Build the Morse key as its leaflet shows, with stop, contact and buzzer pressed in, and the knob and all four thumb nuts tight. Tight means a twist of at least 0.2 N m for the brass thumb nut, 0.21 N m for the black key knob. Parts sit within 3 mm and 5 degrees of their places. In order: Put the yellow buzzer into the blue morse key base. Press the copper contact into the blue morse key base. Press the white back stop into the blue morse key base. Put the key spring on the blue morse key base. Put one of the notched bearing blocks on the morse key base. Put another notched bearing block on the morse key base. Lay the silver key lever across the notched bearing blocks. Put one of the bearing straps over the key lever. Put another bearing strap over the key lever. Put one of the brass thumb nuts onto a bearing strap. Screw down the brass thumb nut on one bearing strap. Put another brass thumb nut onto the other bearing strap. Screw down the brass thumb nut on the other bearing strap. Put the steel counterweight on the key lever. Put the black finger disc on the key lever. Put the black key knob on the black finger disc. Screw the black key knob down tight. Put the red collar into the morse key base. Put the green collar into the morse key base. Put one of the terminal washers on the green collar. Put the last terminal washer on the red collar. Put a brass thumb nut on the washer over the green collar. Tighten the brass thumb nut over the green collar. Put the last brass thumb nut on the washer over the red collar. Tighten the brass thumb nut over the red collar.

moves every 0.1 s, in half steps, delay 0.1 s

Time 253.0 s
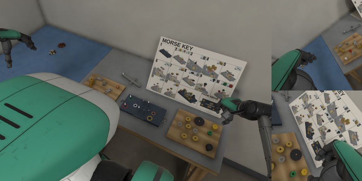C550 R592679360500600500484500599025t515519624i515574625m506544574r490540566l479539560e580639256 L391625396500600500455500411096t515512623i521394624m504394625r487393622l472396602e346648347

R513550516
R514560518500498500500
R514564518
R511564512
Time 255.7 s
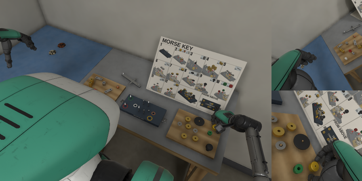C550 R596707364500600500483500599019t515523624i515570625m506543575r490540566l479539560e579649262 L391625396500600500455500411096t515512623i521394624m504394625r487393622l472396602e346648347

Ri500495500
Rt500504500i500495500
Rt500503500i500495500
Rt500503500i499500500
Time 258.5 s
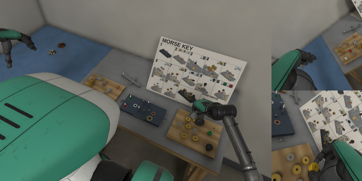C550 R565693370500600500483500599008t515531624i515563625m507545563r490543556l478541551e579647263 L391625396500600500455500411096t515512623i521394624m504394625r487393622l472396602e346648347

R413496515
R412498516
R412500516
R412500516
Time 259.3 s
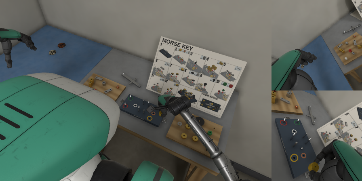C550 R527692376500600500483500599008t515531624i515563625m507545563r490543556l478541551e575657280 L391625396500600500455500411096t515512623i521394624m504394625r487393622l472396602e346648347

R450522508
R468530508
R483532506
R493528504t504526490i505473489
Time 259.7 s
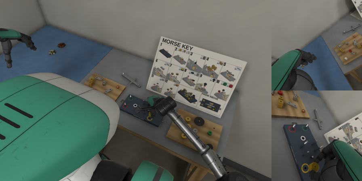C550 R519698378500600500483500599008t515531624i515563625m507545563r490543556l478541551e572661284 L391625396500600500455500411096t515512623i521394624m504394625r487393622l472396602e346648347

R496520502
R496512502
R498504501
hold
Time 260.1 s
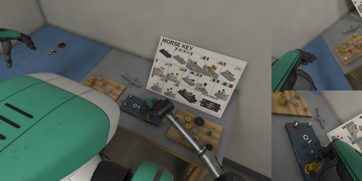C550 R519701378500600500483500599008t515531624i515563625m507545563r490543556l478541551e571663284 L391625396500600500455500411096t515512623i521394624m504394625r487393622l472396602e346648347

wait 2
R501502502
R502506504
R501508502
R500508500
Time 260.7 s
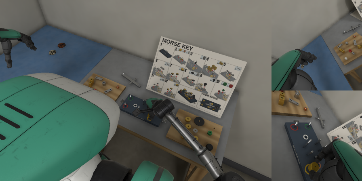C550 R519702379500600500483500599008t515531624i515563625m507545563r490543556l478541551e571663284 L391625396500600500455500411096t515512623i521394624m504394625r487393622l472396602e346648347

R500506500
R500504500
R499504498
R499504498
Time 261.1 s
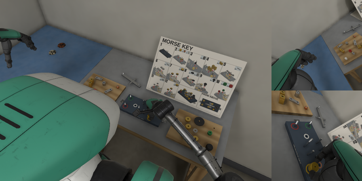C550 R519704378500600500483500599008t515531624i515563625m507545563r490543556l478541551e570663284 L391625396500600500455500411096t515512623i521394624m504394625r487393622l472396602e346648347

R500504500
hold
R500502500
R500502500
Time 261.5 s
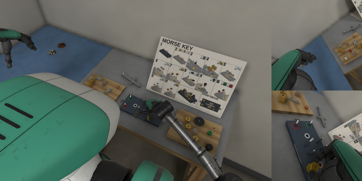C550 R519704378500600500483500599008t516531624i515563625m507545563r490543556l478541551e570664284 L391625396500600500455500411096t515512623i521394624m504394625r487393622l472396602e346648347

R502504499
R502504499
R502504499
R500504500
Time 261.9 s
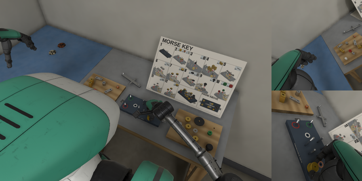C550 R519705378500600500483500599008t516531624i515563625m507545563r490543556l478541551e570664283 L391625396500600500455500411096t515512623i521394624m504394625r487393622l472396602e346648347

R500504500
R500504500
hold
hold
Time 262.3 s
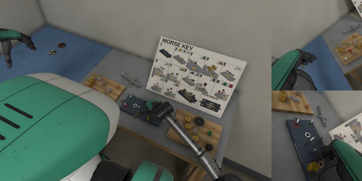C550 R519706378500600500483500599008t516531624i515563625m507545563r490543556l478541551e570664283 L391625396500600500455500411096t515512623i521394624m504394625r487393622l472396602e346648347

R500504500
R500506500
R500508500
R500510500
hold
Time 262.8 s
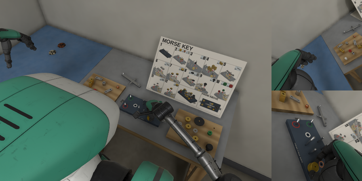C550 R519706379500600500483500599008t516531624i515563625m507545563r490543556l478541551e570664283 L391625396500600500455500411096t515512623i521394624m504394625r487393622l472396602e346648347

hold
R500506500
R500502500
R500498500
R498496501t503526489
R498494501
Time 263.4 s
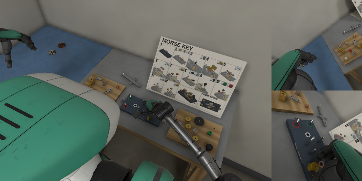C550 R519706379500600500483500599008t516531624i515563625m507545563r490543556l478541551e570664284 L391625396500600500455500411096t515512623i521394624m504394625r487393622l472396602e346648347

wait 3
R500494500
hold
hold
R500496500t501514496i502486496
R500500500t500501500i500500501
Rt500499500i500501500
Rt500499500i500501500
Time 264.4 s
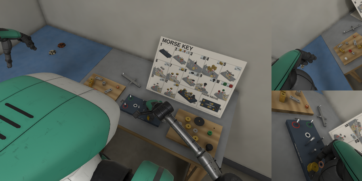C550 R519706379500600500483500599010t515529624i515564626m507545563r490543556l478541551e570664284 L391625396500600500455500411096t515512623i521394624m504394625r487393622l472396602e346648347

R502498499t500499499i500502499
R502492499t500498499i500502499
R502482499t500495500i500505500m500499504r500498503l500499502
R499472498m500498507r500497504l500498505
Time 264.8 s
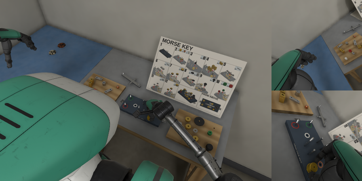C550 R519704379500600500483500599015t515526624i515567625m507544564r490542557l478541552e570664284 L391625396500600500455500411096t515512623i521394624m504394625r487393622l472396602e346648347

R499462498t500497501i500503500m500499508r500498506
R499454498m500500506
R498442501m500500502l501500502
R497434506500498500500m500500502r500500502e507474523
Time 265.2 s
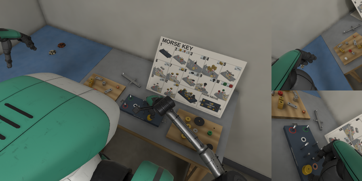C550 R519694379500600500483500599019t515523624i515570625m507543572r490540562l478539556e571661286 L391625396500600500455500411096t515512623i521394624m504394625r487393622l472396602e346648347

R482438523m500500502r500500502l500500502
R466448542r500500502l500500502
R452468559r500500502
R444490565500498500500r500500502
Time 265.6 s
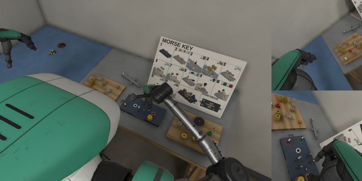C550 R512683387500600500482500598019t515523624i515570625m507543574r490540565l479539559e568658298 L391625396500600500455500411096t515512623i521394624m504394625r487393622l472396602e346648348

R442500566
R442500566l500500501
R441502564500498500500
R444500565
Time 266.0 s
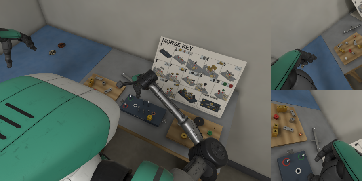C550 R499683401500600499480501598019t515523624i515570625m507543574r490540566l478539560e556658314 L391625396500600500455500411096t515512623i521394624m504394625r487393622l472396602e346648348

R446500566
R446500566e443482552
R446502566
R446502566502498499500
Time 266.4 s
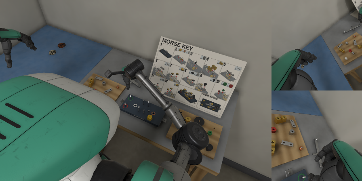C550 R487683415500600499480501598019t515523624i515570625m507543574r490540566l478539560e543654326 L391625396500600500455500411096t515512623i521394624m504394625r487393622l472396602e346648347

R446508566
R449518562503498501500e436474537
R461534547e458474524
R479548529e480482513
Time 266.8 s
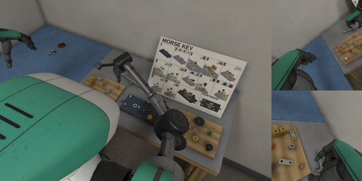C550 R477687427500600498478502598019t515523624i515571625m507543574r490540566l478539560e529648334 L391625396500600500455500411096t515512623i521394624m504394625r487393622l472396602e346648348

R493554513e493492504
R502552504503500501500e502498499
R503542501e506496499
R502532499
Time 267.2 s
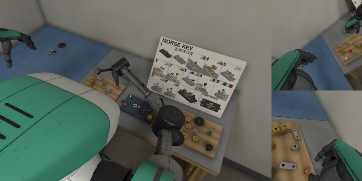C550 R476698429500600500478500598019t515523624i515571625m507543574r490540566l478539560e528647335 L391625396500600500455500411096t515512623i521394624m504394625r487393622l472396602e346648347

R502520499e502498499
R502514499
hold
hold
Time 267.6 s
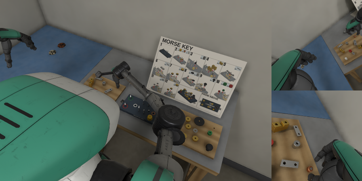C550 R476701429500600500478500598019t515523624i515571625m507543574r490540566l478539560e529647335 L391625396500600500455500411096t515512623i521394624m504394625r487393622l472396602e346648347

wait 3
R500500500t500503500i500497500
R500504500t500505499i500496499l500500499
R500508500t501513497i501488497m500501498r500500498l501500498
R501510502t500504499i500497499m499501500r500500499l501500500
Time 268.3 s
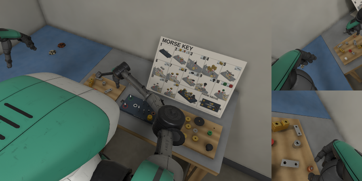C550 R476702429500600500478500598013t515527624i515567625m507543574r490540566l478539559e528647335 L391625396500600500455500411096t515512623i521394624m504394625r487393622l472396602e346648347

R501512502t500508498i501492498m500500499r500500498l500500499
R501512502t499494502i499506502m500500502r500500501l500500501
R501512502
R501512502
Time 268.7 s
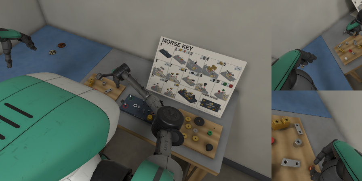C550 R476704430500600500478500598008t515530624i516564625m507544573r490540565l479539559e527648335 L391625396500600500455500411096t515512623i521394624m504394625r487393622l472396602e346648347

R501510502
R501510502
R500508500
hold
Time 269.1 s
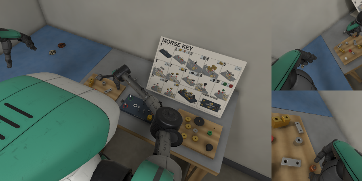C550 R476707430500600500478500598014t515526625i515568625m507544574r490540566l479539560e526649335 L391625396500600500455500411096t515512623i521394624m504394625r487393622l472396602e346648347

hold
Rt500502500i500499500
Rt500507500i500495500
hold
Rt500506500i500495500
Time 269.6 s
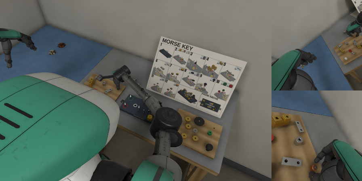C550 R476707430500600500478500598007t515531625i515564626m507544574r490540566l479539560e526650335 L391625396500600500455500411096t515512623i521394624m504394625r487393622l472396602e346648347

Rt500505500i500495500
Rt500500499i500495500
Rt500502499i500498499
Rt501513496i502489496m500500498r500500499l500500499
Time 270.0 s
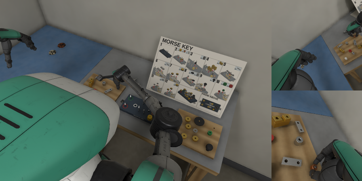C550 R476707430500600500478500598005t515532625i515560626m507544574r490540566l479539560e527650335 L391625396500600500455500411096t515512623i521394624m504394625r487393622l472396602e346648347

Rt503524492i504480492m500500497r500500497l500500497
Rt504530487i505474488m500500497
Ri504474488m500500497r500500497l501500497
Rt504528488m500500497r500500497l501501498
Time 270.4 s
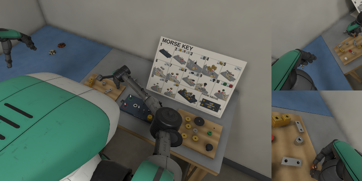C550 R476707430500600500478500598001t515536624i517560625m507544571r490540563l479539556e527650334 L391625396500600500455500411096t515512623i521394624m504394625r487393622l472396602e346648347

R500496500m500500497l501501498
R500490500t504527488m500500497r500500497l500500498
R498482501
R498476501m500500497r500501497l500500498
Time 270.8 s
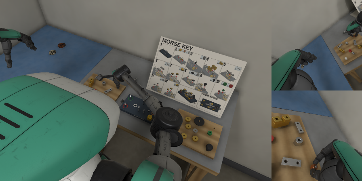C550 R476705430500600500478500598001t515536624i517560625m507544567r490540560l479540554e527649335 L391625396500600500455500411096t515512623i521394624m504394625r487393622l472396602e346648347

R500466500
R500456500m500500497r500501498l500501498e510472506
R498446501e511456508
R500438500
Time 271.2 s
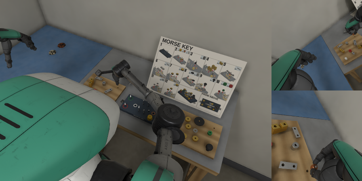C550 R476696430500600500478500598001t515536624i517560625m507544564r490541557l479541552e529643336 L391625396500600500455500411096t515512623i521394624m504394625r487393622l472396602e346648347

R511432490m500501499r499501499l500501499
R527436475
R546454458e567478477
R557478446
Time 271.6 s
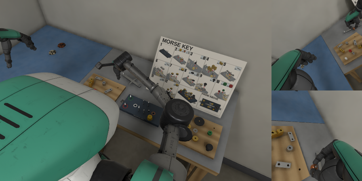C550 R481683425500600500478500598001t515536624i517560625m507545563r490542556l478542551e538637333 L391625396500600500455500411096t515512623i521394624m504394625r487393622l472396602e346648347

R561494439
R563500438
R563500438t505527489r500501499
R563502438
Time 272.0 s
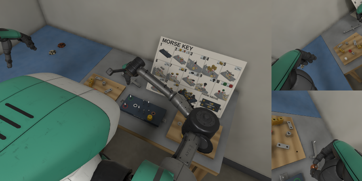C550 R495682412500600501478499598001t515536624i517560625m507545563r490542556l478542551e555638323 L391625396500600500455500411096t515512623i521394624m504394625r487393622l472396602e346648347

R565502437
R566504437
R567504438
R567502438
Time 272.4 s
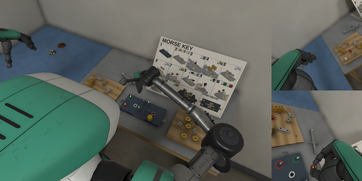C550 R509683399500600501478499598001t515536624i517560625m507545563r490543556l478542551e568639309 L391625396500600500455500411096t515512623i521394624m504394625r487393622l472396602e346648347

R565506439
R564514440
R549530452
R532548470t506527488
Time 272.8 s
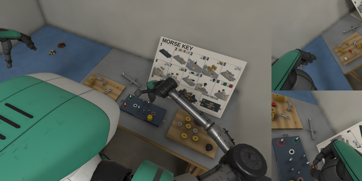C550 R522686387500600500478499598001t515536624i517560625m507545563r490543556l478542551e576640293 L391625396500600500455500411096t515512623i521394624m504394625r487393622l472396602e346648347

R516556487
R505554497
R501546502
R500536500e498506501
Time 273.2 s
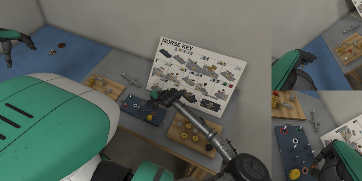C550 R524697386500600500478500598001t517536624i517560625m507545563r490543556l478542551e576645291 L391625396500600500455500411096t515512623i521394624m504394625r487393622l472396602e346648347

R500524500
R500514500
hold
R500502500
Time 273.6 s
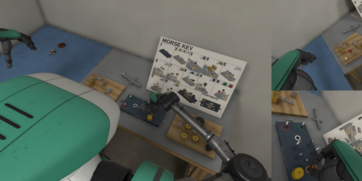C550 R524701386500600500478500598001t518536624i517560625m507545563r490543556l478542551e576645291 L391625396500600500455500411096t515512623i521394624m504394625r487393622l472396602e346648347

hold
Rt502527488
hold
R499500498
R501504497
